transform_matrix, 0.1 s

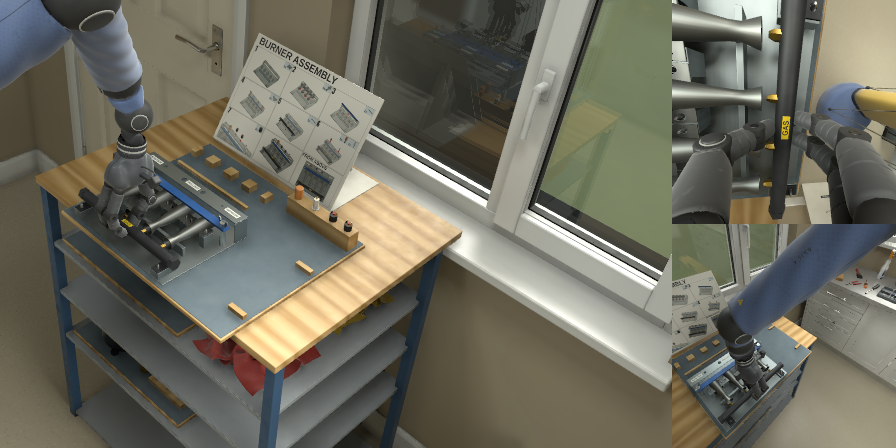R 361 -697 959, -10 9 -99, -68 72 14, 19, tips 0 -22 176, 15 20 178, -15 20 178. Base. Camera -1074 -880 2131, 77 -15 -62, -10 -99 12
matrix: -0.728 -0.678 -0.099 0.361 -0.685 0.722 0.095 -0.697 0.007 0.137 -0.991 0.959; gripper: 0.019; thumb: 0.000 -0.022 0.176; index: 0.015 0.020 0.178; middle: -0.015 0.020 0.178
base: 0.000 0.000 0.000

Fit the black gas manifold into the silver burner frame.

matrix: -0.727 -0.679 -0.101 0.361 -0.686 0.721 0.094 -0.698 0.009 0.138 -0.990 0.958; gripper: 0.023; thumb: 0.000 -0.024 0.176; index: 0.015 0.023 0.178; middle: -0.015 0.023 0.178
